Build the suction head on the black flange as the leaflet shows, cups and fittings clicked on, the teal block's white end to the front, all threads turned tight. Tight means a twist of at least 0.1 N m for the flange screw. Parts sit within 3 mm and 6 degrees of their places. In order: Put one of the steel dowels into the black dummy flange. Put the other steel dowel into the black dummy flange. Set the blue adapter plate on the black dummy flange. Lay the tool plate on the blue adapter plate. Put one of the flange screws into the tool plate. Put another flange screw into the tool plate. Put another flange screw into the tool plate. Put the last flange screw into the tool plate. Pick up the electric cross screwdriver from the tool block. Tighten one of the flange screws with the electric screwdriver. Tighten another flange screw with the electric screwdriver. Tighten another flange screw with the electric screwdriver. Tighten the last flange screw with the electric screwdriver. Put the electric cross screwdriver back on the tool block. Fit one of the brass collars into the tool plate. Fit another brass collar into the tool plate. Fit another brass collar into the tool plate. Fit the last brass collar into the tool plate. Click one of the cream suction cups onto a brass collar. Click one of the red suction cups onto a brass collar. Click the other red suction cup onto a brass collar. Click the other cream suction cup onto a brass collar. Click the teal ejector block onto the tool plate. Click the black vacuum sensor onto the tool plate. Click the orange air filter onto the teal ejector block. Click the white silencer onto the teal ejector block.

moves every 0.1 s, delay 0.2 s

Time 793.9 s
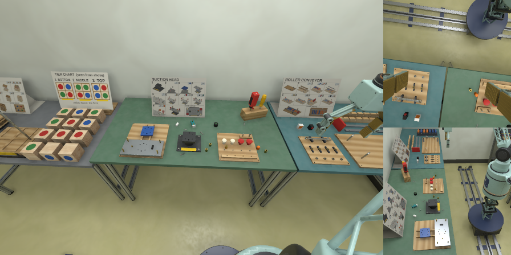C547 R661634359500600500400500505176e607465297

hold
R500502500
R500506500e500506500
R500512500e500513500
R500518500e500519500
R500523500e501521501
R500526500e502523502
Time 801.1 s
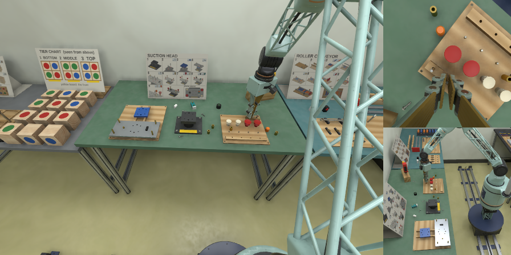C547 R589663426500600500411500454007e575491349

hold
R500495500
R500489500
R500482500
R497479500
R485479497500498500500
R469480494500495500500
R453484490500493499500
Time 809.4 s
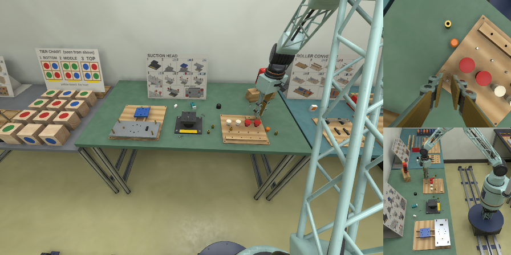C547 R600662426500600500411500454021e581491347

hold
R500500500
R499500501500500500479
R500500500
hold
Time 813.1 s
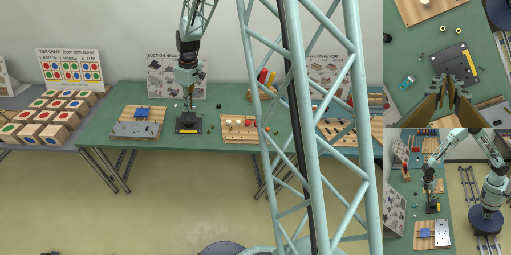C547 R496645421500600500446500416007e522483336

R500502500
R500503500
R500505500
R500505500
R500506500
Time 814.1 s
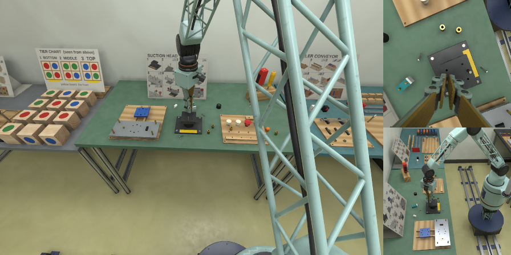C547 R496649421500600500446500416007e522485339

hold
R500500500
hold
hold
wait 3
R500500500500500500511
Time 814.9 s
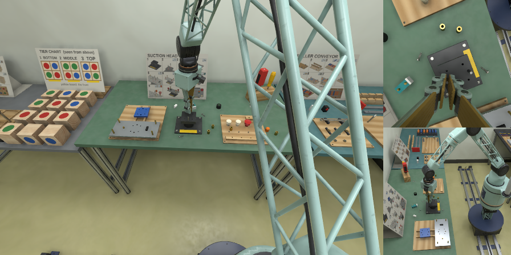C547 R496650421500600500446500416007e521485339

hold
hold
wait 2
R500496500
R500491500500500500507
R492488502500498500500
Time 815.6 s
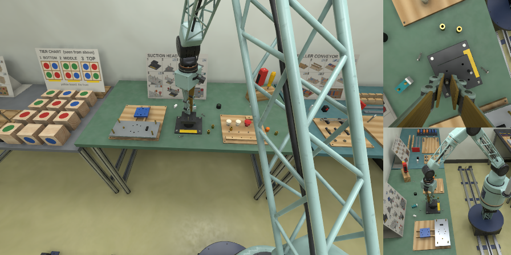C547 R496650421500600500446500416018e522485339

R481488504500495500521
R464493507499492500500
R451497509499489500521
R442502512500487500500
R439503512501486500522
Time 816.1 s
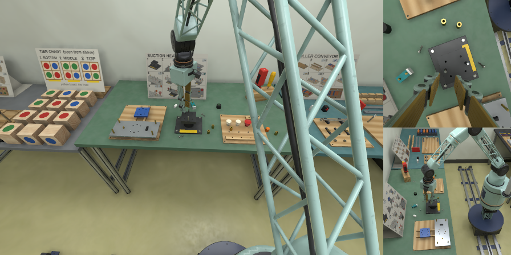C547 R485645424500600500453500412042e515486338

R437505513501486501500
R437507512500487501522
R438509512501487502500
R438512512501486502521
R440513512501486502500
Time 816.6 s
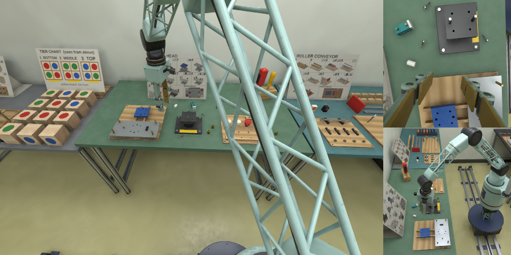C547 R453647430502600499476499403085e496499343

R443514511501487502512
R454516509501490502500
R466518507501493502500
R481518505
R493514501502499503500
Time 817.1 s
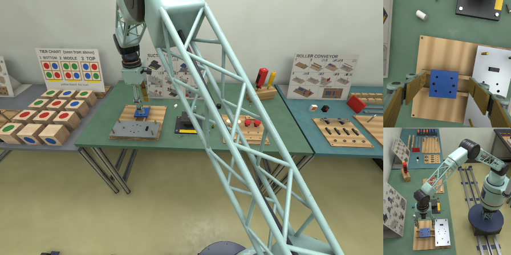C547 R423655435502600498500498400106e479516349

R500508500
R501503500
hold
R500500500500500500500
hold
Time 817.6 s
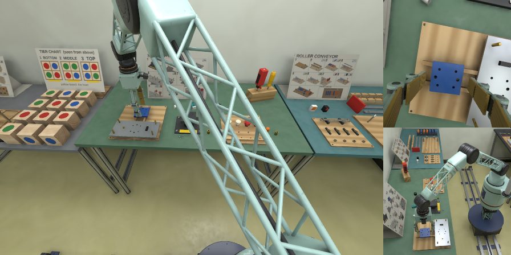C547 R422659436500600500501500400106e479517349

hold
R500502501
R501505501
R501510501
R500512500
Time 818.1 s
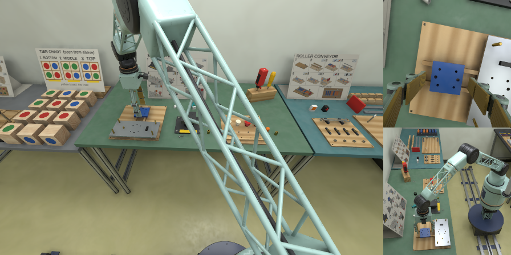C547 R422660436500600500501500400106e478518350

R500510500
R500506500
R500502500
hold
R500500500
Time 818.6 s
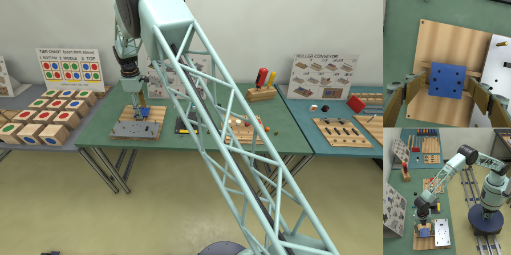C547 R422664436500600500501500400106e478520351

R500500500500500500466
hold
hold
hold
hold
hold
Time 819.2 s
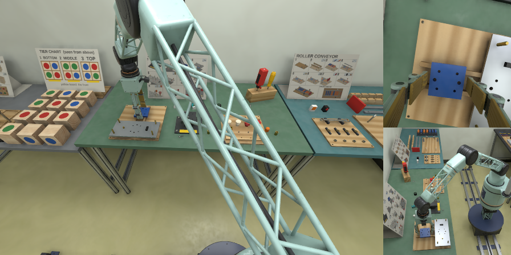C547 R422664436500600500501500400084e478520351

hold
hold
R500495500
R501489500
R506481498
R514476496
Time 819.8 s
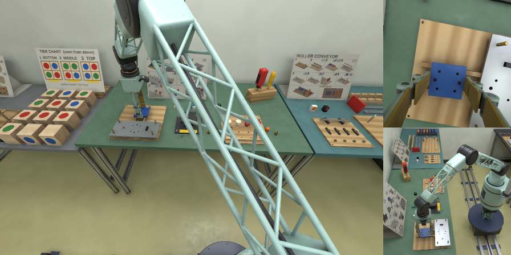C547 R422662436500600500501500400083e478519350

R530476491
R545477487
R556479484499501500500
R561479482499502499500
R562481482
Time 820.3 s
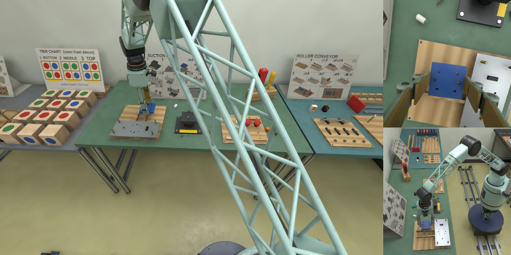C547 R440651431498600501500501400083e491502344

R562482482498501498500
R563485482498502498500
R563487481
R562489482498501498500
R559491483498501498500
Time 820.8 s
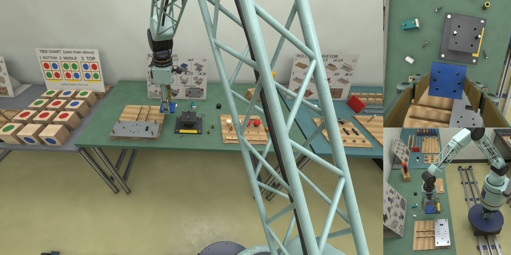C547 R473642421498600502497502400083e511484334

R550497486498501498500
R538501489498501498500
R520507495
R507510498
R500508501
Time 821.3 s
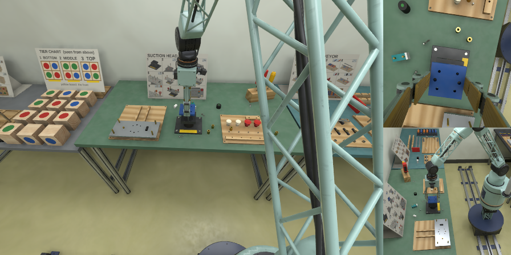C547 R496641414498600500496500400083e523478331

hold
hold
R500500500
hold
hold
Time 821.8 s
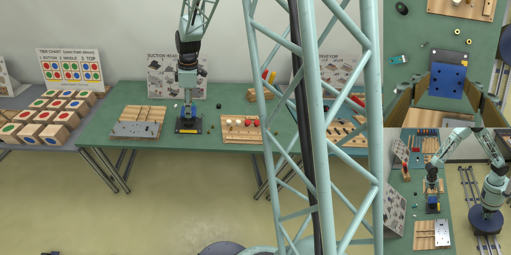C547 R496644414500600500496500400083e523479332

R500500500
R500502500
R500503500
R500504500
R500505500
R500505500
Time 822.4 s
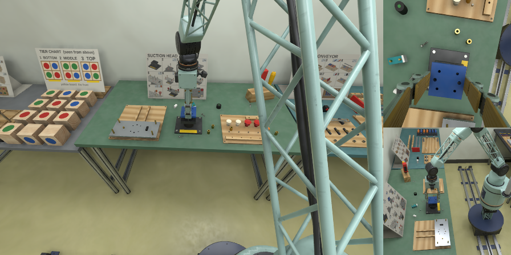C547 R496645414500600500496500400083e522480333

R500505499
R500505499
R500505500
R500505500
R500505500
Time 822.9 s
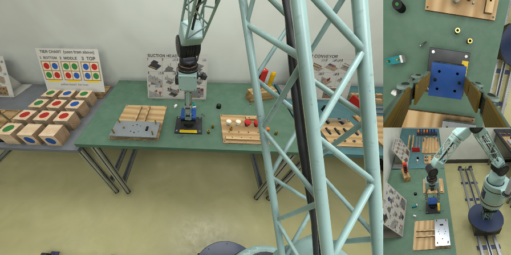C547 R496648414500600500496500400083e522481334

R500505500
R500504500
R500504500
R500503500
hold
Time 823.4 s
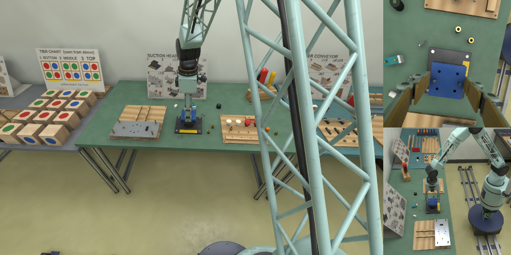C547 R496651414500600500496500400083e521482336

R500499500
hold
hold
hold
hold
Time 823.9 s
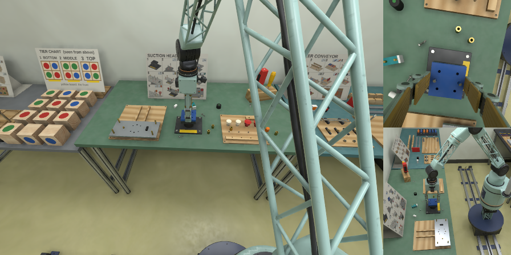C547 R496651414500600500496500400083e521482336

hold
R501500500500500500510
hold
hold
hold
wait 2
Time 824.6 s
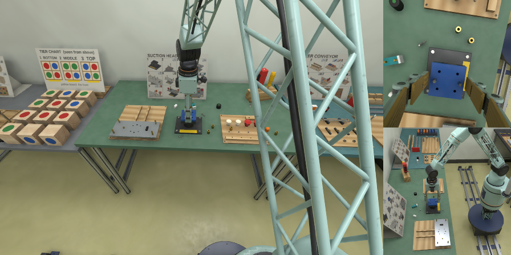C547 R496651414500600500496500400094e521482336

R500497500
R500492500
R492489498500500500505
R477491496
R460493493500500500514
R448494491
R440494489500500500508
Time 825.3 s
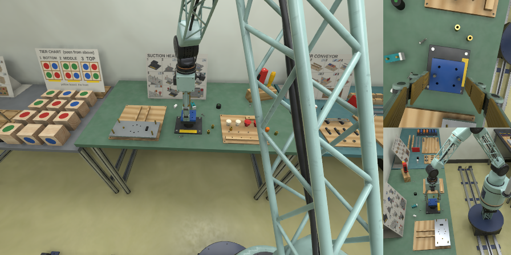C547 R490647413499600500496500400103e517481332

R437496489
R435498489500501501509
R435500488
R435502488500500502509
R435504489
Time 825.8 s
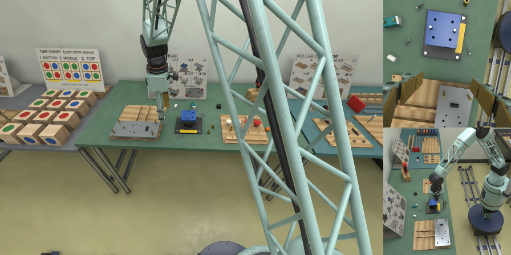C547 R457645407501600500495500400125e499484328

R437508489500500502508
R440515489
R454522492
R474531496
R491531499
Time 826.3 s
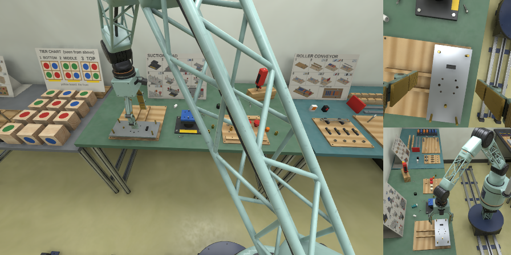C547 R424649401501600500495500400141e480494328

R499523500
R502512500
R501505501
hold
hold
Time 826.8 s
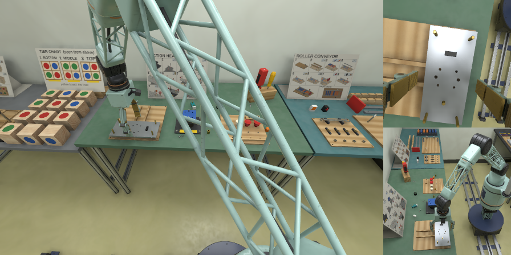C547 R420661400500600500495500400141e477499331

hold
R501505500
R501510500
R500513500
R500511500
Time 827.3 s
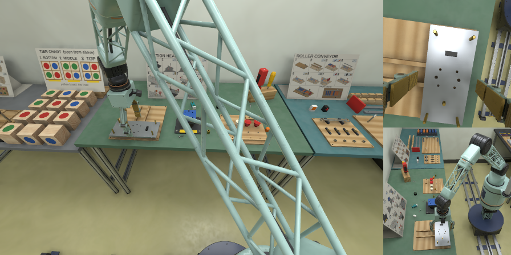C547 R420662401499600500495500400141e476500332

R500507500
hold
hold
R500500500500500500467
hold
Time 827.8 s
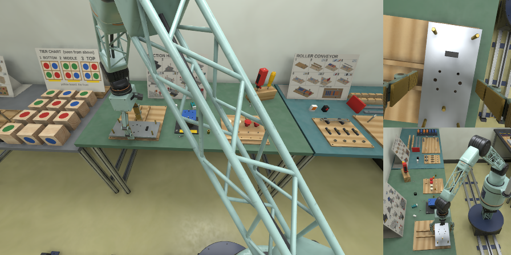C547 R420666401499600500495500400141e475502333

hold
hold
hold
hold
hold
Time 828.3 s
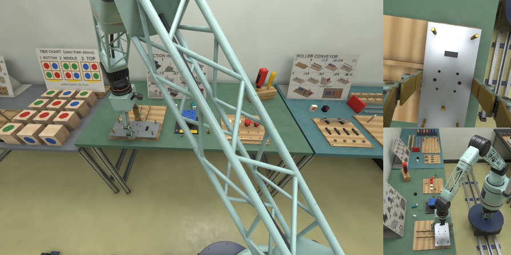C547 R420666401499600500495500400120e475502333

hold
R500495500
R500489500
R500478500
R501468500
R505454500
R511447502
R530454506
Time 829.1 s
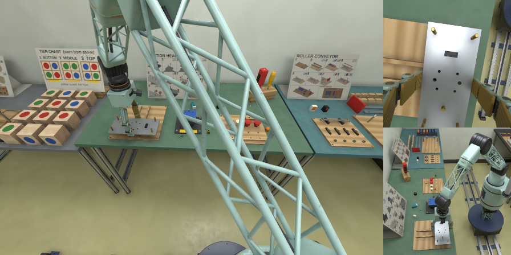C547 R421656400499600500495500400120e479495328

R548468509
R561481511499500500500
R564487511
R564493512
R565496511
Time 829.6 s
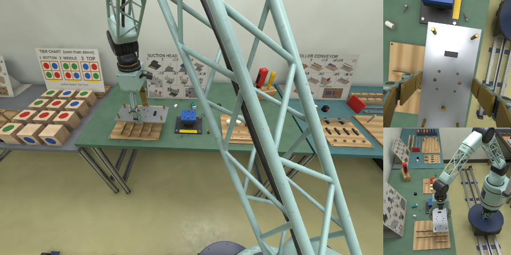C547 R446638405498600501495501400120e498482325

R565499512
R564501512
R563503511
R560504510
R549506509
